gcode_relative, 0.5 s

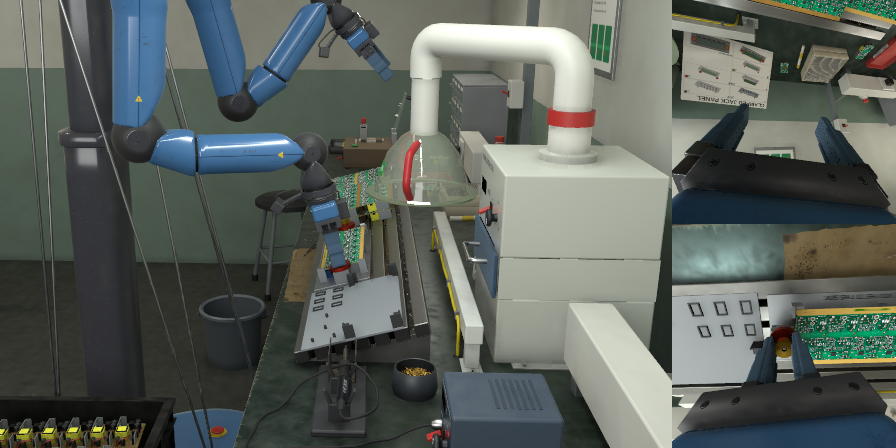R 400 -147 97, 25 0 -97, -13 99 -4, 24. L 501 323 429, 64 16 -75, -6 98 16, 94. Base. Camera 452 -1659 608, -3 96 -28, 100 4 0

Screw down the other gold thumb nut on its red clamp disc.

T1 G91 G1 X0.6 Y0.5 Z-0.2 A12.6 B6.5 C-55.0 S0.0
